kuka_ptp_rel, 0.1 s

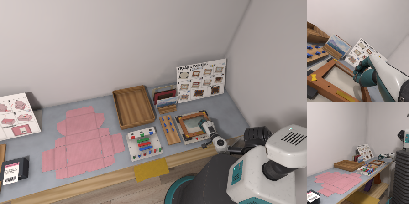R joints -47 18 117 -74 -57 107, 232 -398 81, 40 -48 -78, 49 -60 62, 0, tips 15 40 125, 23 53 124, 6 53 124, -11 43 56, -22 42 51. Torso joints 371. Base. Camera 385 362 1292, 15 -55 -82, -94 -34 6

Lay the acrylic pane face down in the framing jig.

PTP_REL {A1 0.45, A2 -0.89, A3 -0.31, A4 1.22, A5 0.40, A6 -1.53}
GRIP(0.1)
